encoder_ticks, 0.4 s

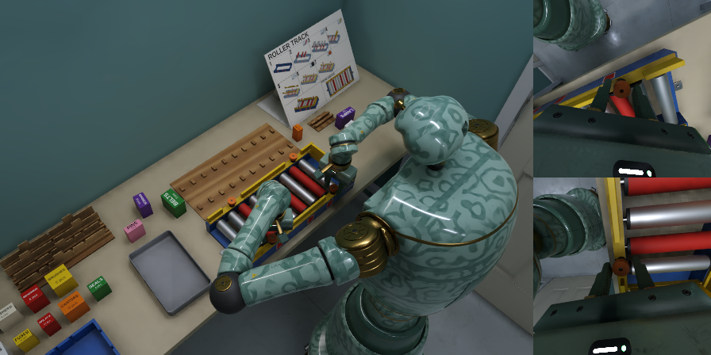R joints 76 20 -86 119 -149 119 139, 340 -30 931, 1 0 -100, 99 14 1, 37. L joints 66 62 -73 134 109 -113 -112, 340 246 930, 0 0 -100, 62 78 0, 37. Torso joints 338. Base. Camera -160 758 2134, 44 -43 -79, -68 -73 1
2918,2271,1073,3402,351,3405,3627,37,2796,2757,1219,3575,3292,766,772,37,338,0,0,2048

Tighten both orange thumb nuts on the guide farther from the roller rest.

3004,2273,989,3401,468,3278,3166,38,2838,2761,1170,3573,3285,795,1324,37,338,0,0,2048
